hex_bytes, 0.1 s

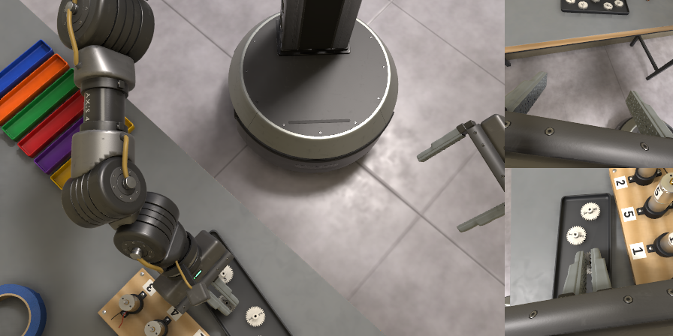R -46 837 53, 48 77 -43, -66 0 -75, 9. L 287 743 212, -68 66 -32, -38 5 92, 110. Camera 871, -1 95 31, 100 1 0

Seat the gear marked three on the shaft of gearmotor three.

82185379872E7FB8FCFFF800800800800800800000
